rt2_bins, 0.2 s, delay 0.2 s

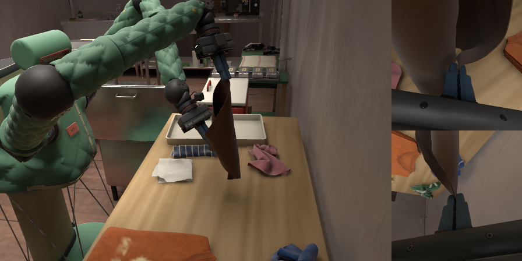R 791 -266 460, 36 -44 -82, 78 63 1, 2. L 742 -240 228, 58 -47 -67, -75 -62 -21, 2. Base. Camera 799 -1165 746, -10 88 -46, 99 9 -4

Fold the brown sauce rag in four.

0 129 126 127 137 130 104 255 128 132 130 134 131 127 245 128 128 128
